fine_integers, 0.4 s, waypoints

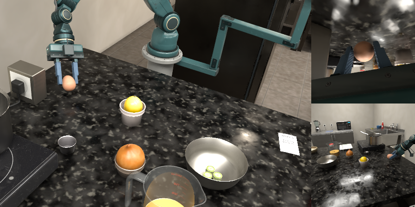R 488 -136 54, 48 45 -75, -79 60 -15, 42. Camera 1305 481 672, -78 -29 -56, -41 90 12
48808,-13556,5375,-11388,21541,2372,4170

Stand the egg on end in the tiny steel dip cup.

54719,-9480,6691,-16646,20874,-97,3604
